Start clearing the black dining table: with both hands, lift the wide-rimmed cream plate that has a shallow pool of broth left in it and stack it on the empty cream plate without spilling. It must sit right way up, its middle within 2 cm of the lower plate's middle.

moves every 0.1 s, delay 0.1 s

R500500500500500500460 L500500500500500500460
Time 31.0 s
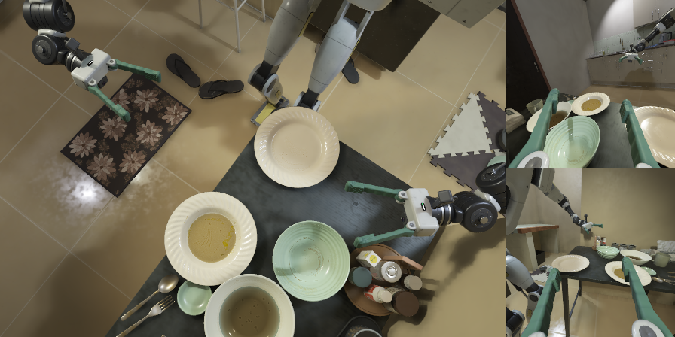C576 R442698343589507455458477412124e392641444 L563690273400507498501537593124e682630315

R500500499501500500460 L498500501501499500460
R500501498503501499460 L494501503502498499460
R501503495506502499460 L488502506504495499500
R501504493508503498460 L481503509507492499460
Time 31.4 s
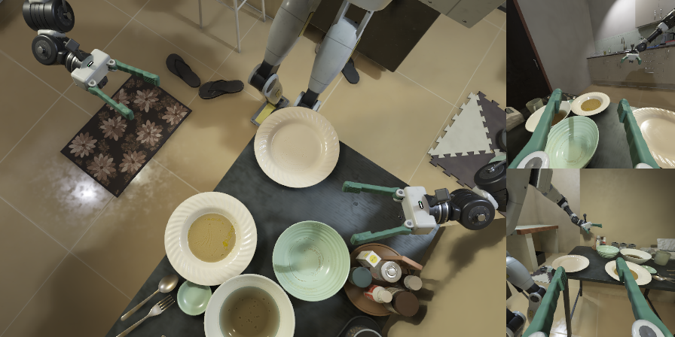C576 R442699342589508454456482412088e392641444 L560691274400508494497533594101e682631316

R501505489511504497460 L478504511511490499460
R502507487514505497460 L477504511513489500460
R502507486515506497472 L478505509515489500460
R502507485514507496500 L480504508515490501465
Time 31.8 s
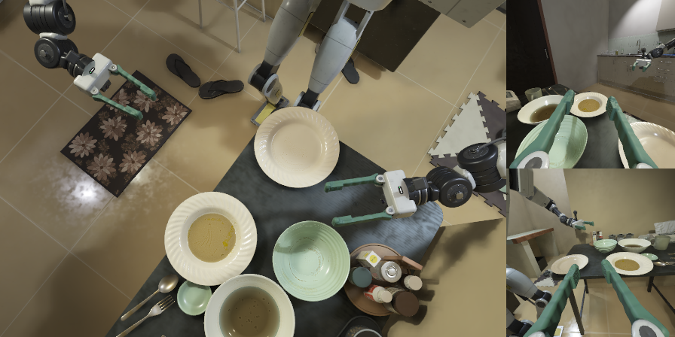C576 R443701337586513450450501414031e392642442 L550693278402510481482515597053e682639319

R502508485514507496500 L482504506515490501500
R502508485514506496500 L483504505516490501500
R501507484514506496500 L485504504516491502500
R502508484514507495500 L486505504516491502500
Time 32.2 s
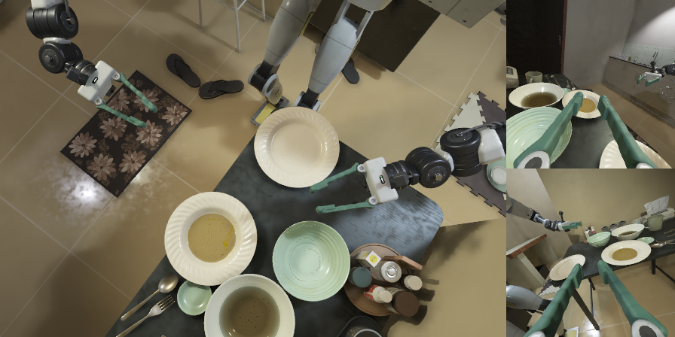C576 R444705330582519446443522421031e393643440 L542694280406513470468491594032e681649324

R502509483514507495500 L487505503516491502500
R502509483514507495500 L488505503516491503500
R501509483514508495500 L489506502516492503500
R502509483514508495500 L489506501517492502500
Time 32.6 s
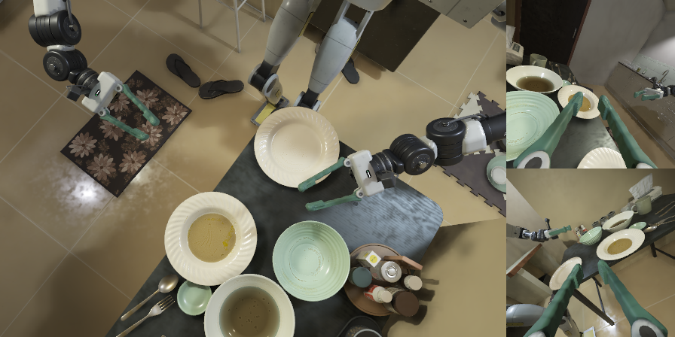C576 R445709322577525442437545437031e394646436 L536697281410518460456465583032e678659328

R502509482513508495500 L490506500517492502500
R502509482513508495500 L490507500517492502500
R502510482513508495500 L491508499516492502500
R502510481513508495500 L491509499516492502500
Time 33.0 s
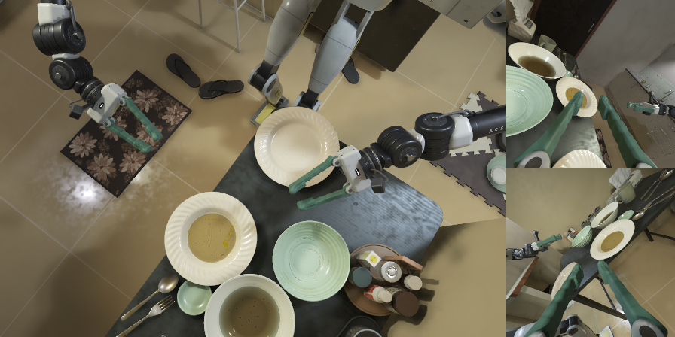C576 R446713315573531439435559452031e396648432 L533700281414525456450447568032e674666330

R502511481513508494500 L491509499517492502500
R502511481513508494500 L491509498517492502500
R502512481512508494500 L492510497517492501500
R502510479512509495500 L492512496517492501500
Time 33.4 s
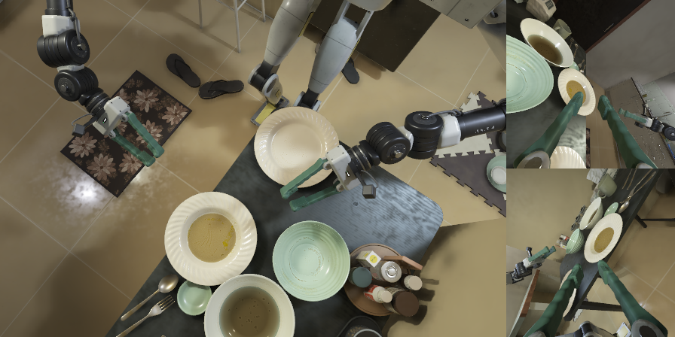C576 R447717307569536437437572472031e399651425 L529704280418534453445430546032e669672330

R502512479513509495500 L492513495516492501500
R502511479512509494500 L491514495516492501500
R502512479512509494500 L491516495517492500500
R501513478512510494500 L492518494517492500500
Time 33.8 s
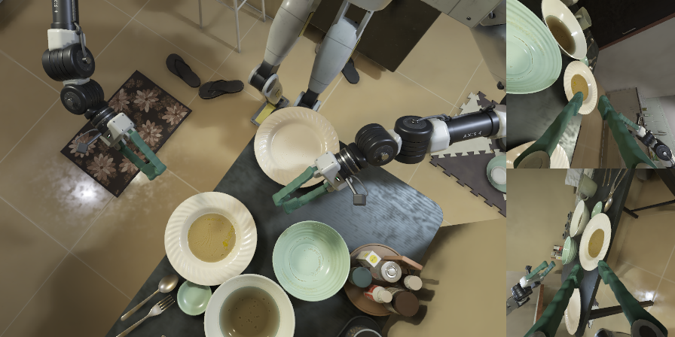C576 R448723298564542436442581495031e403654418 L525710278424544453442421520032e662677327

R502513477512510494500 L492520493517492500500
R502514477512509495500 L491522492517492500500
R502514477511509495500 L490525490516492499500
R501515477511510494500 L489529489516492499500
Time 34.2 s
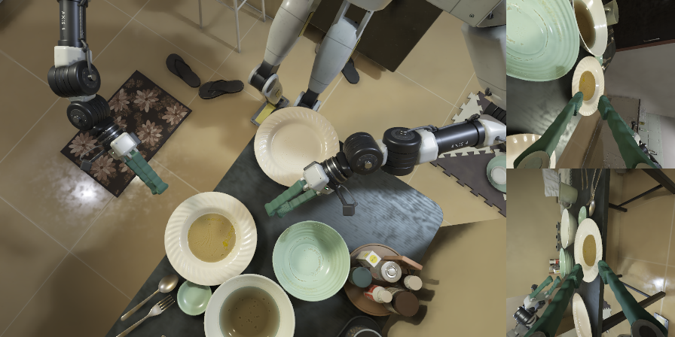C576 R449728288559548435450585517031e410657408 L521720275429555456442419493032e654681323

R501514479510509495500 L490530489513493499500
R500512482508507497500 L491528489509495499500
R500509487505505498500 L493522492505497499500
R500507491 L495515495
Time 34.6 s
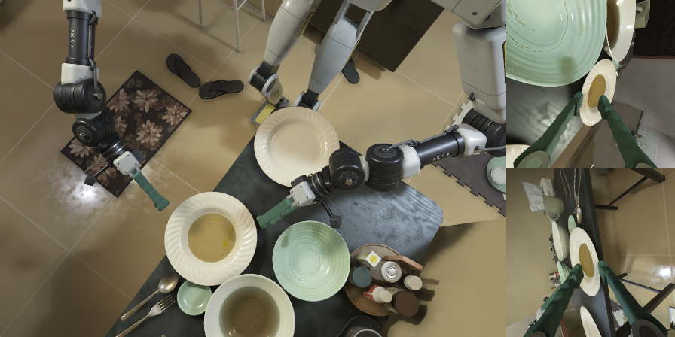C576 R449734280556552435458585532031e416658399 L517732270433562459443422476032e645686322

R499504495501501500500 L498507497
R500502497 L499502499
hold
R500500500
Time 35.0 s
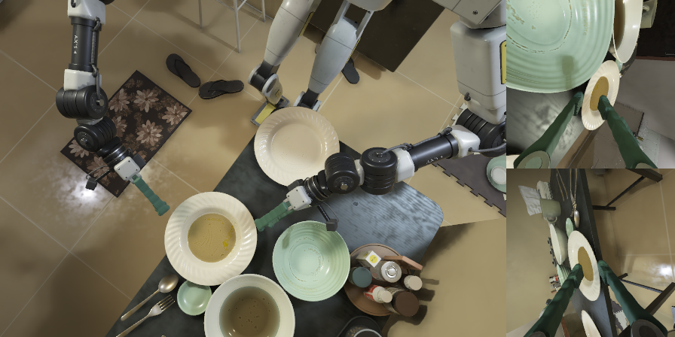C576 R449735278555552435458585533031e418658397 L516734269433562459442422476032e644686322

hold
R501503498 L498504498
R504508494 L495510496
R508513490 L491514494
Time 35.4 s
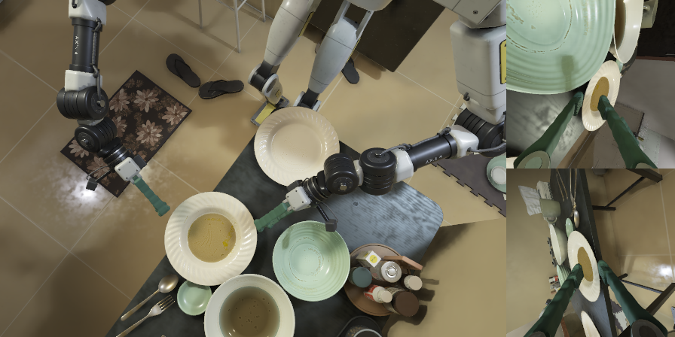C576 R450736277555552435458585533031e420659395 L515736268433562459442422476032e643687322

R510514488 L489516492
R509513488 L488514492
R508511489 L490511493
R507507492 L492508496
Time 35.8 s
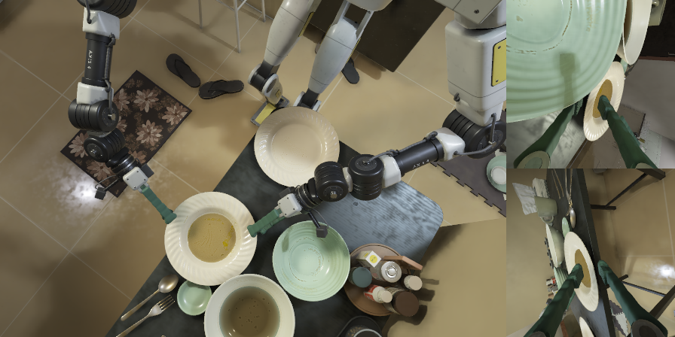C576 R454742272555552435458585533031e429661387 L510742265433562459442422476032e637690322

R505504495 L495505497
R502502498 L497503498
R501501499
hold
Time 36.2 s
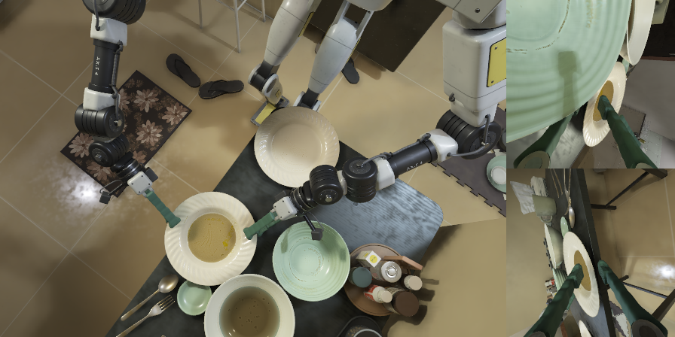C576 R455743271555552435458585533031e432661386 L509743264433562459442422476032e635691322

R500500500500500500469 L501500501500500500468
hold
R499500500 L500500500
hold
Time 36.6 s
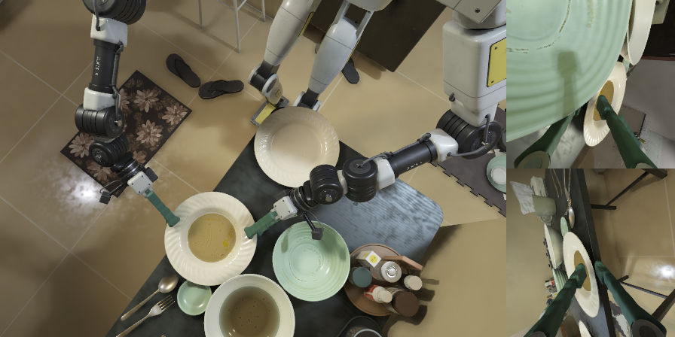C576 R455743271555552435458585533005e432661385 L509743264433562459442422476014e635691322

hold
hold
hold
hold
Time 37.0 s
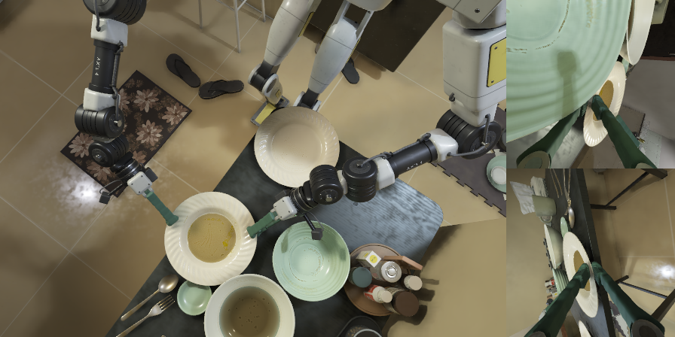C576 R455743271555552435458585533003e432661385 L509743264433561459443421476005e635691322

R500498501 L501498502
R501495504499500500500 L501495504
R502491507497500501500 L502491507498500500500
R505487511496500501500 L505487511496501500500
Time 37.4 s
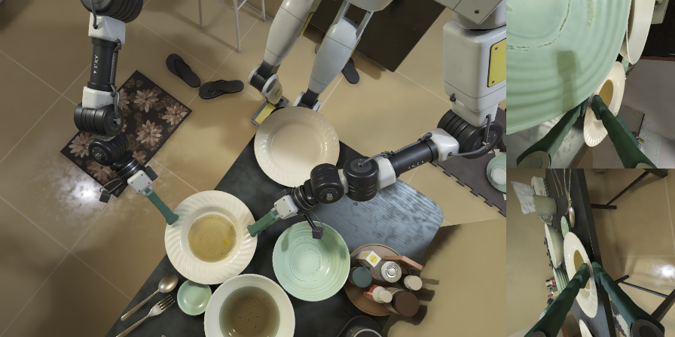C576 R455741272555551434459585532003e428662389 L509742266432561459443421477005e637690323

R510486518496501501500 L510486517496501499500
R514485523497501501500 L514486522497501499500
R519486529498501501500 L519487526498502499500
R524486533499502500500 L523488529499503499500
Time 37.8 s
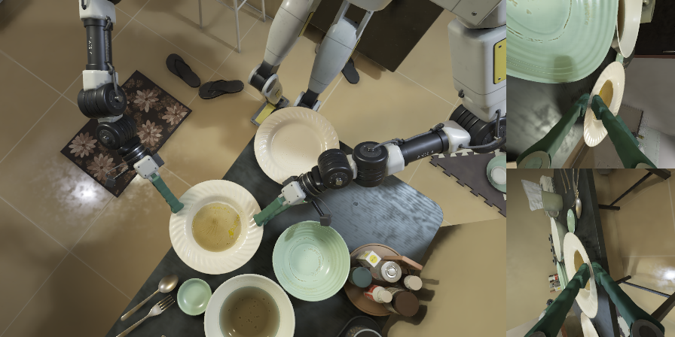C576 R461736282553550431458586530003e417665405 L515736275432559457443420481004e645688326

R529488537500503500500e482506539 L528490530500504499500
R531490538500503500500e487506535 L530492530500505499500
R533494539500503500500e492509533 L531494530499505499500
R533496539500503500500e496510531 L531496529499506498500
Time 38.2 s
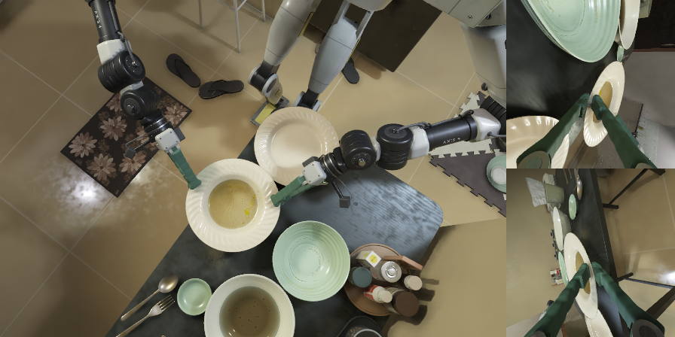C576 R474732299548550428461586533003e411669422 L528732288429559462443420484004e661680330

R534497538500503500500e499511528 L531497528499506498500
R534498537499503500500e502512526 L531498527499506499500
R535499538500503500500 L532500527499506499500
R535499537500503500500 L531499527499506498500
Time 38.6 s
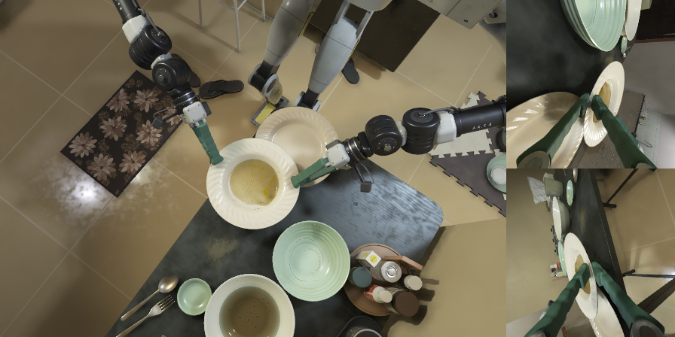C576 R489730315542549424464586536003e412675435 L541731300426558468442419488004e675667333

R536501537500503500500 L532501527499506498500
R536502537500503500500 L532502527499506498500
R536502535500502500500e517519520 L532503527499505499500
R535503533500501500500e518518518 L532504526499504499500
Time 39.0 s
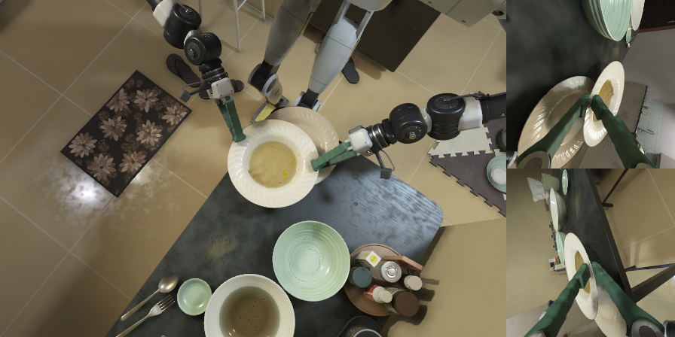C576 R504731331536550421466586539003e419684445 L555731312424559473441420493004e684653334

R532504530500500500500e519516517 L529505524499503499500
R528504526500500500500e518515515 L525505521498503498500
R522504521e515511511 L521504517
R518504516e511508508 L517504514
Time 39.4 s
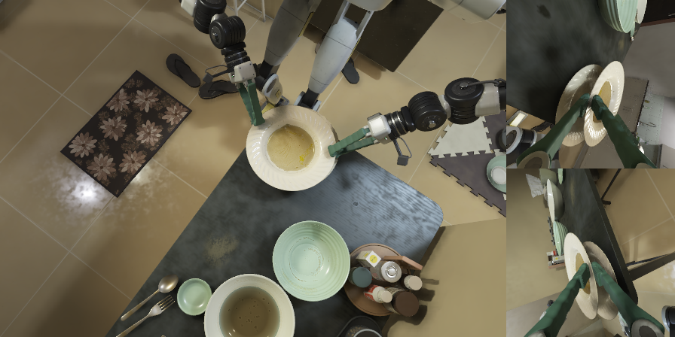C576 R516733342534549420468586540003e427691453 L566733322423559476440420495004e688644334

R512502510e507504504 L511503509
R508501507500499501500e504502502 L507503505
L503501502
R502499501
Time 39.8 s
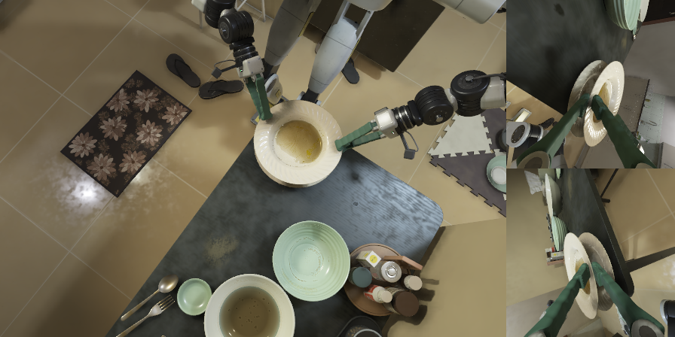C576 R519734345534549420468586539003e430693455 L570734325423559476441420495004e689642335

R501499500500498501500
hold
R501499501
hold
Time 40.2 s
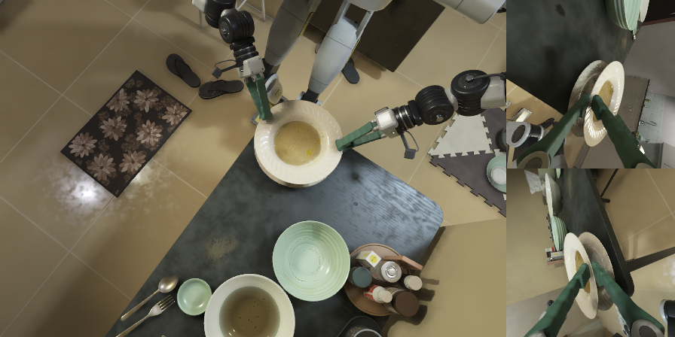C576 R519734345534549420468586539003e430693454 L570734325423559476440420495004e689642335

hold
hold
hold
hold
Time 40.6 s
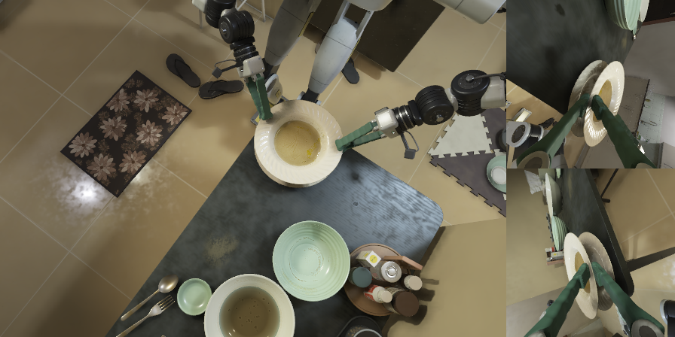C576 R519734345534549420468586539003e430693455 L570734325423559476440420495004e689642335

hold
hold
hold
hold
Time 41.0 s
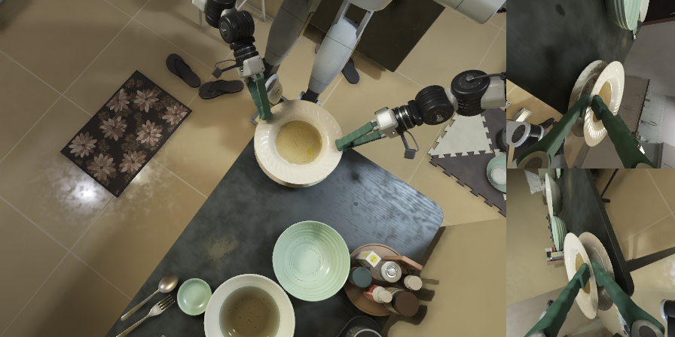C576 R519734345534549420468586539003e430693455 L570734325423559476440420495004e689642335

hold
hold
hold
hold
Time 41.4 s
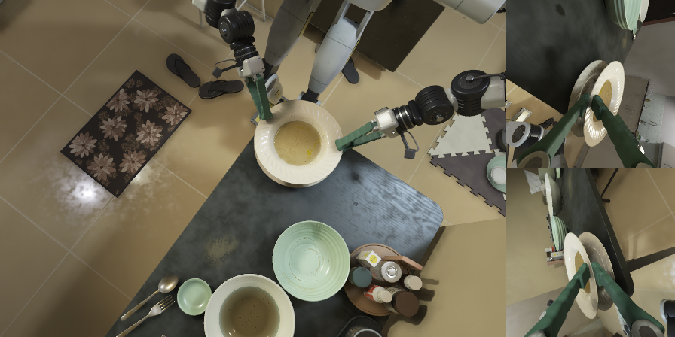C576 R519734345534549420468586539003e430693455 L570734325423559476440420495004e689642335

hold
hold
hold
R500502500 L500503499500501499500
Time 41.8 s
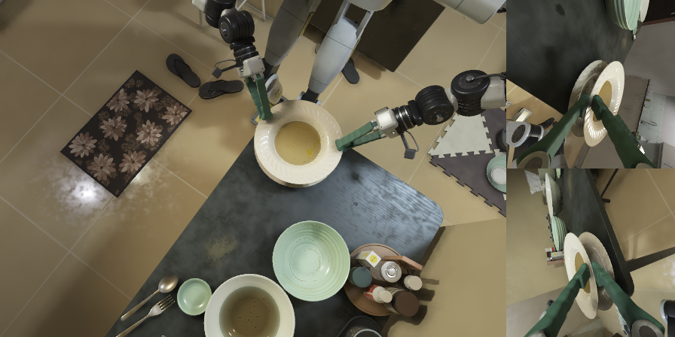C576 R519734345534549420468586539003e430693455 L570734325423559476440420495004e689642335

R500505500501498500500 L499506499500501498500
R500509500502498500500 L499508499501500497500
R500510500503498500500 L499509499502500497500
R500509500503499500500 L499509499
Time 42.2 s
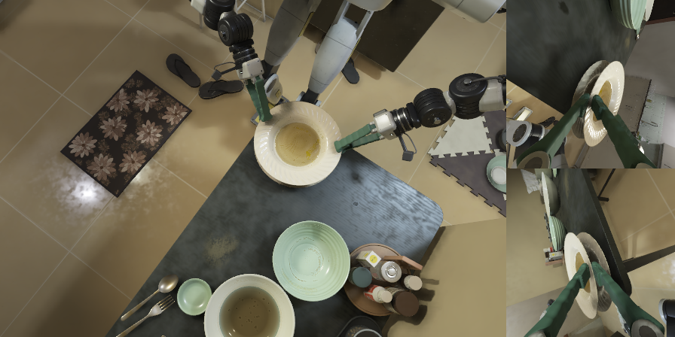C576 R519737345535551421469586541003e430693454 L569737324424560478439421493004e689644335

R500506500503499500500 L500507499502500498500
R501504501503498500500 L500504500501500497500
R500503500502499500514 L500502500
R501502501501499500508 L500501500500501498500
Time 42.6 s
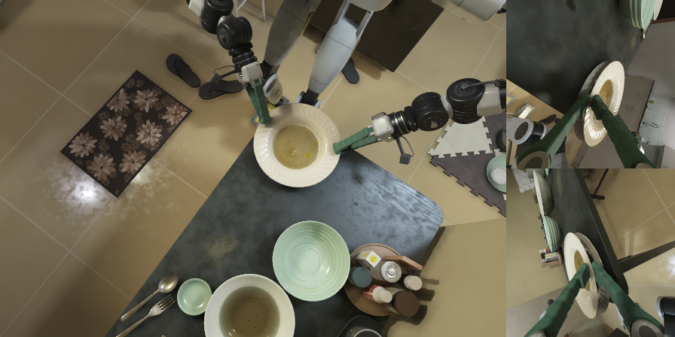C576 R519740345536553423470585544003e429692453 L569740324425562479438422491004e688644335

hold
hold
hold
hold
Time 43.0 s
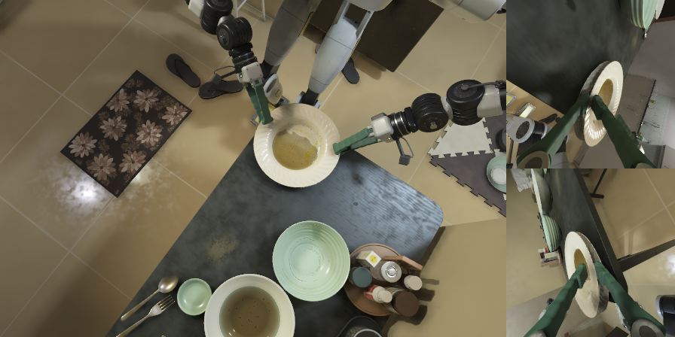C576 R519740345537553424470584544014e429692452 L569740324425563480438422490004e688644334

L500500501498500499500
hold
hold
hold
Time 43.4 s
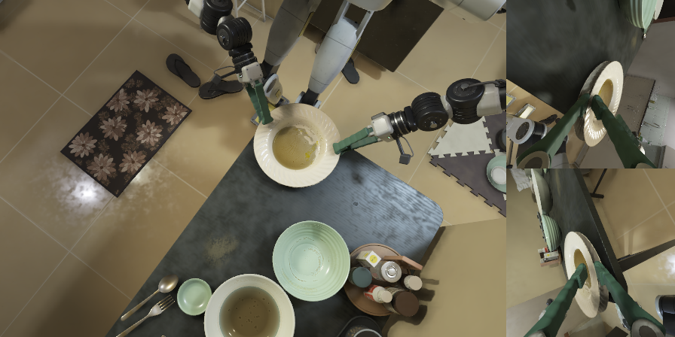C576 R519740345537553424470584544014e429692452 L569740324425562479438422491004e688645335

hold
hold
hold
hold
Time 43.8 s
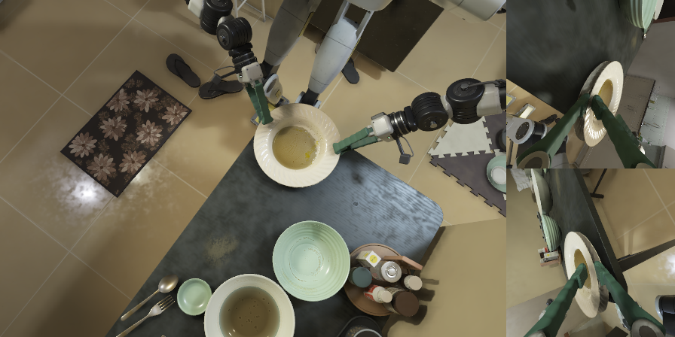C576 R519740345537553424470584544014e429692452 L569740324425562479438422491004e688645335

hold
R497499501
R495498503
R492498506
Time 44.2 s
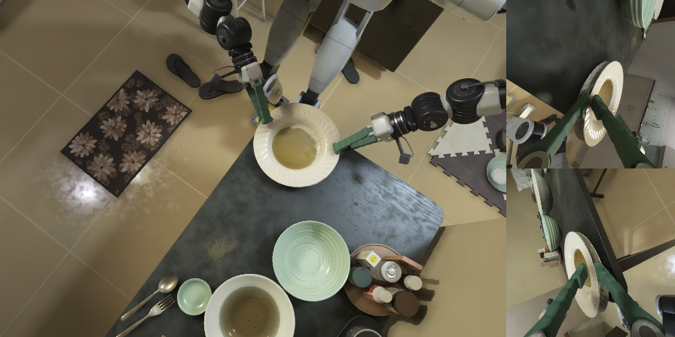C576 R518740345537553424469584544014e428692453 L569740324425562479438422491004e688645335

R491497508
R490494508
R489493509 L501500500500500499514
R489492509 L501501500501499499508
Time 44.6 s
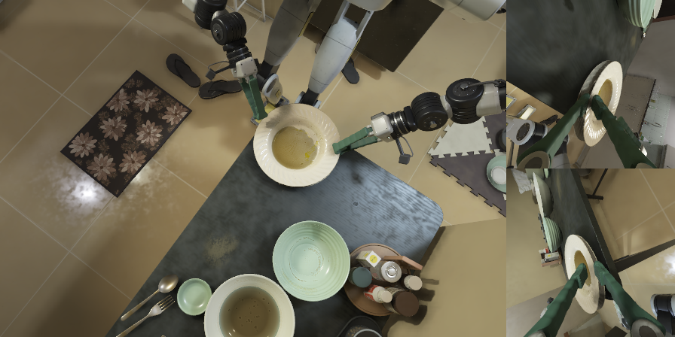C576 R514738349536553424469584544014e425689457 L569740324425562479438422492004e688645335

R490488509
R491484508 L502499500
R492481507500500500540 L503499500
R493479506500500500540e488489503 L503499499
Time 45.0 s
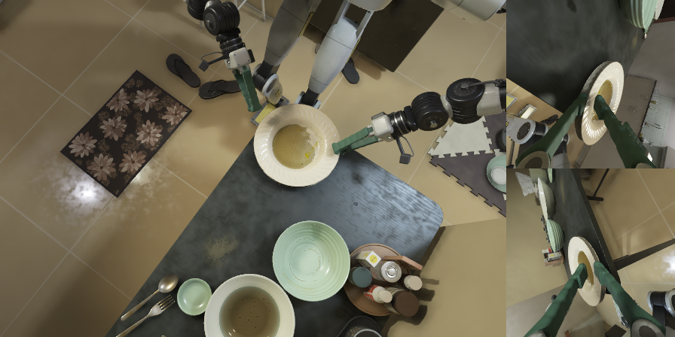C576 R510731353536553424469584544014e420685460 L570740324425563479437423491014e688644335

R494477505499500500540e489489502 L503499499
R494478505500500500540 L504499499
R495479505500500500540 L505499499
R496482505500500500540 L505499499
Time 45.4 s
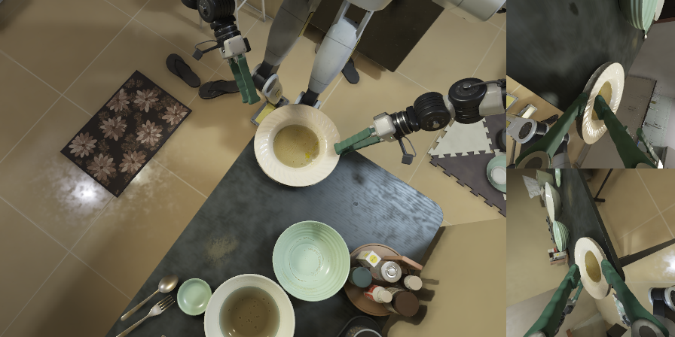C576 R507722355536553424469584544058e416680461 L572740324425563479437423491014e689642334

R496485504500500500540 L505499500
R497490503500500500540 L505499500
R498494502500500500537 L506499499
R499497501 L507499499
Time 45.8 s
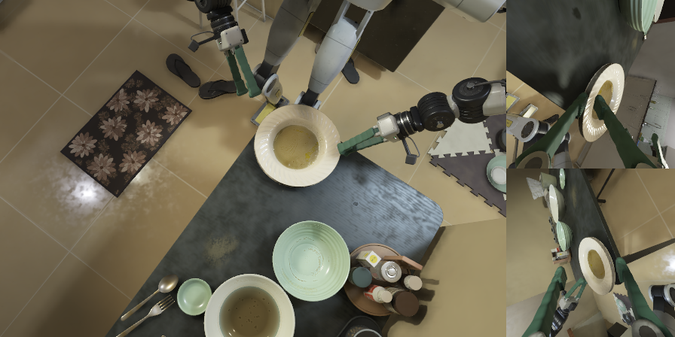C576 R506717356536553424469584544116e414678462 L574739323425563479437423491014e689640332

L509498499
L512492498
L514486497500500500540
L513480497500500500540
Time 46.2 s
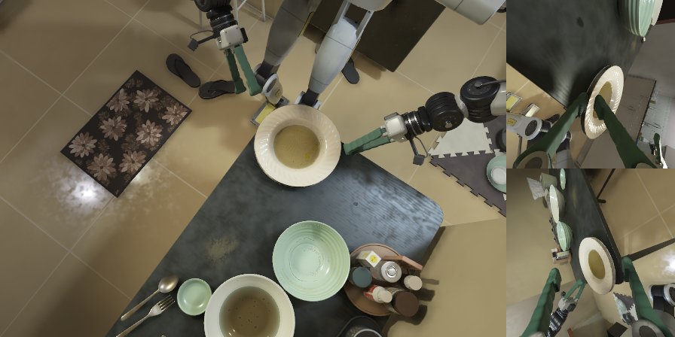C576 R506717356536553423469584544124e413678462 L579736323425563479437423491015e688632326

L511476496500500500540
L509474496500500500540
L507474496500500501540
L507476496500500501540
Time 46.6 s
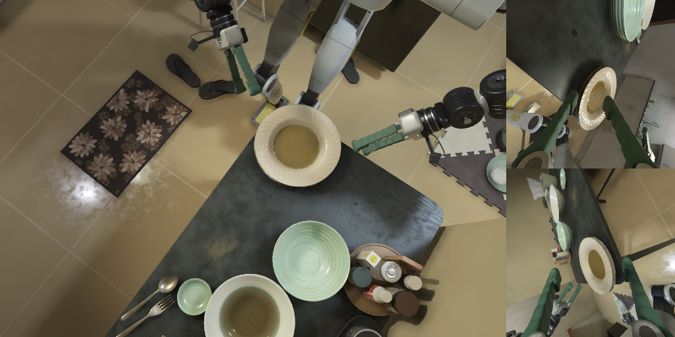C576 R506717356536553423469584544124e414678462 L583725321425563480437423491067e681617311

L506480497499500500540
L505486498499499500540
L504491498500499501528
L502495499500500501500
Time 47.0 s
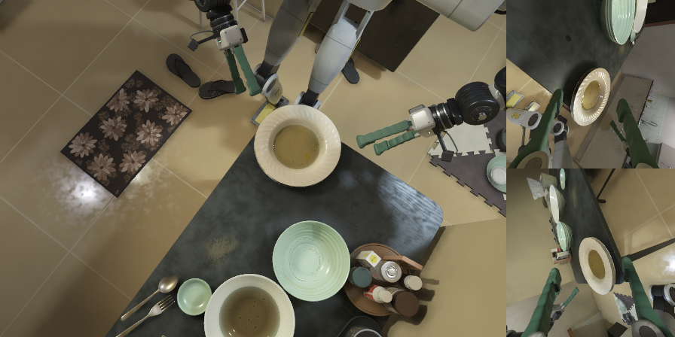C576 R506717356536553423469584544124e414678462 L586718320425563480437423491124e674610303

hold
hold
hold
hold
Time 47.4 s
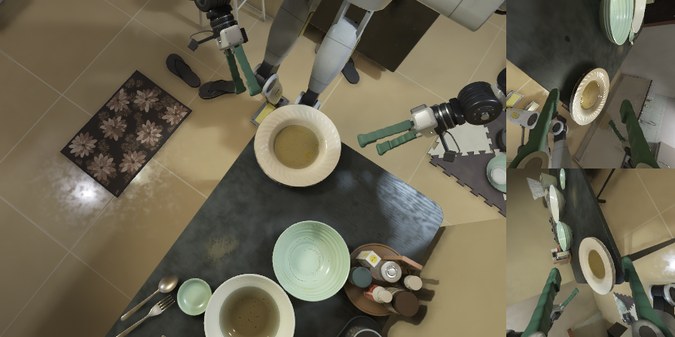C576 R506717356536553424469584544124e413678462 L586718320425563480437423491124e674609302

hold
hold
hold
hold
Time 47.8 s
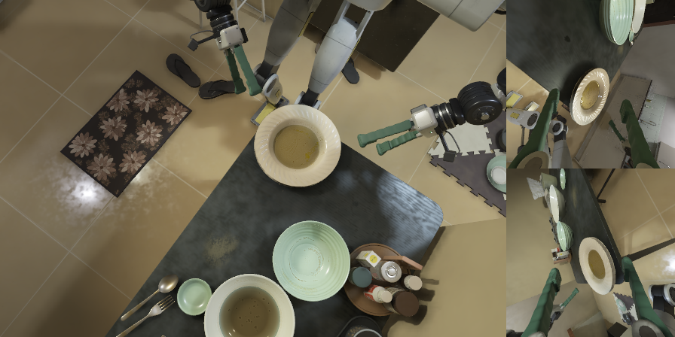C576 R506717356536553424469584544124e413678462 L586718320425563480437423491124e674609302

hold
hold
hold
hold
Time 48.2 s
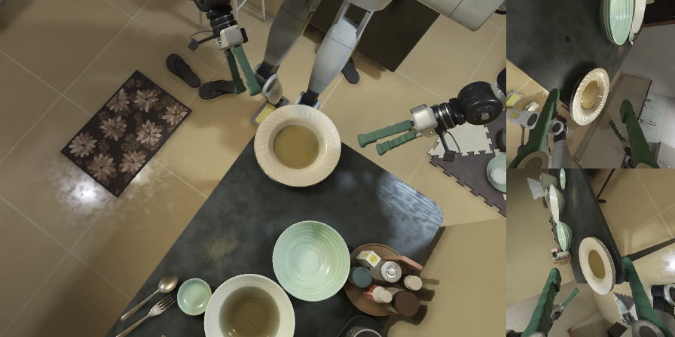C576 R506717356536553424469584544124e413678462 L586718320425563480437423491124e674609302

hold
hold
hold
hold
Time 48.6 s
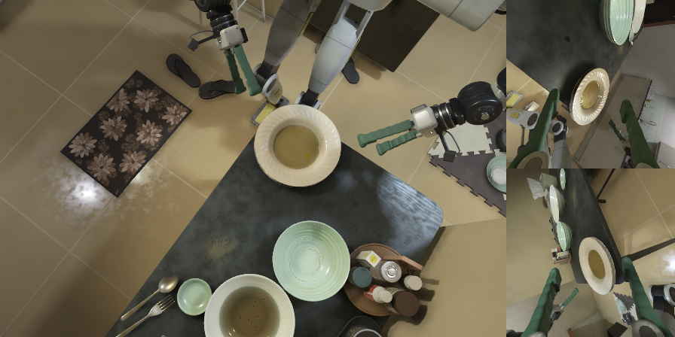C576 R506717356536553424469584544124e413678462 L586718320425563480437423491124e674609302

done
